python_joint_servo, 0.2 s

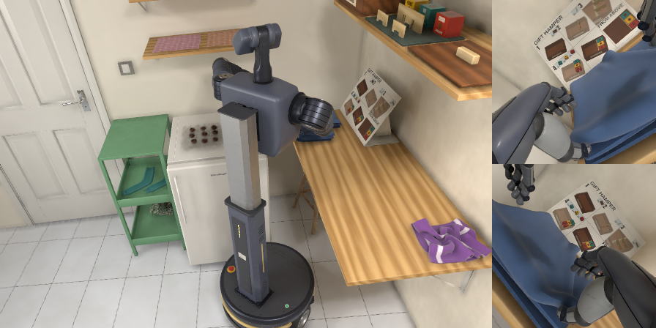R joints 50 -14 -86 74 -7 -113 96, 496 107 87, 27 -26 -93, 85 -38 36, 60, tips 15 9 124, 21 84 125, 4 84 125, -12 85 122, -27 87 109. L joints 84 50 -122 74 13 21 68, 638 247 85, 27 -26 -93, -60 70 -37, 60, tips 15 -9 124, 21 -84 126, 4 -84 125, -12 -84 122, -28 -87 109. Torso joints 830. Base. Camera -978 -822 1103, 59 55 -59, 64 -77 -7
right.servo_j([0.869, -0.247, -1.504, 1.289, -0.122, -1.981, 1.671])
right.gripper.move(0.060)
right.move_thumb(0.015, 0.009, 0.124)
right.move_index(0.021, 0.084, 0.125)
right.move_middle(0.004, 0.084, 0.125)
right.move_ring(-0.012, 0.085, 0.122)
right.move_little(-0.027, 0.087, 0.109)
left.servo_j([1.470, 0.864, -2.126, 1.297, 0.235, 0.361, 1.187])
left.gripper.move(0.060)
left.move_thumb(0.015, -0.009, 0.124)
left.move_index(0.021, -0.084, 0.126)
left.move_middle(0.004, -0.084, 0.125)
left.move_ring(-0.012, -0.084, 0.122)
left.move_little(-0.028, -0.087, 0.109)
torso.move(0.830)
base.move(0.000, 0.000, 0.000)

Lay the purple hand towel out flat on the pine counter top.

right.servo_j([0.874, -0.229, -1.478, 1.365, -0.123, -2.009, 1.627])
right.move_thumb(0.015, 0.009, 0.125)
right.move_ring(-0.013, 0.085, 0.122)
left.servo_j([1.547, 0.882, -2.185, 1.351, 0.219, 0.334, 1.242])
left.gripper.move(0.061)
left.move_thumb(0.015, -0.009, 0.125)
